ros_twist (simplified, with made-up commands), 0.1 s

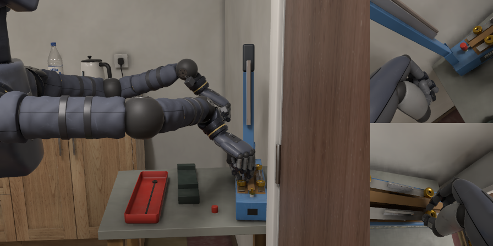R 675 -52 80, 5 -4 -100, 78 -63 6, 1, tips 17 36 123, 17 59 124, 6 45 64, -10 42 57, -22 41 52. L 671 242 149, 0 0 -100, -97 24 0, 0, tips 21 -44 80, 18 -47 124, 6 -43 74, -10 -40 66, -23 -38 59. Base. Camera 374 -1163 525, 13 96 -24, 99 -14 -2

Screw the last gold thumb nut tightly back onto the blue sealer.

right_twist: {linear: {x: 0.000, y: 0.000, z: 0.000}, angular: {x: 0.00, y: 0.00, z: 0.00}}
right_gripper: {position: 0.015}
right_thumb: {thumb_x: 0.000, thumb_y: -0.041, thumb_z: 0.006}
right_index: {index_x: -0.002, index_y: 0.043, index_z: 0.007}
right_middle: {middle_x: 0.000, middle_y: 0.000, middle_z: 0.027}
right_ring: {ring_x: 0.000, ring_y: 0.000, ring_z: 0.000}
right_little: {little_x: 0.000, little_y: 0.004, little_z: 0.017}
left_twist: {linear: {x: 0.000, y: 0.000, z: 0.000}, angular: {x: 0.00, y: 0.00, z: 0.00}}
left_gripper: {position: 0.000}
left_thumb: {thumb_x: 0.000, thumb_y: 0.000, thumb_z: 0.000}
left_index: {index_x: 0.000, index_y: 0.000, index_z: 0.000}
left_middle: {middle_x: 0.000, middle_y: 0.000, middle_z: 0.000}
left_ring: {ring_x: 0.000, ring_y: 0.000, ring_z: 0.000}
left_little: {little_x: 0.000, little_y: 0.000, little_z: 0.000}
cmd_vel: {linear: {x: -0.001, y: 0.000}, angular: {z: -0.02}}
